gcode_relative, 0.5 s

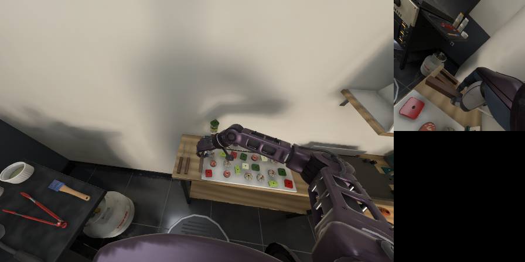R 417 26 88, -3 10 -99, -2 99 10, 4, tips 13 27 104, 13 50 105, 5 37 54, -8 34 48, -18 34 43. Base. Head 8 52. Camera 126 9 648, 61 9 -79, 14 -99 0

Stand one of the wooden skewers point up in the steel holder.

G91 G1 X-10.6 Y-44.0 Z40.7 A-0.1 B-20.5 C-0.7 S0.0
M100 (index) 0.2 -0.9 -0.8
M100 (middle) 0.0 1.0 -0.8
M100 (little) -0.3 1.0 -0.8
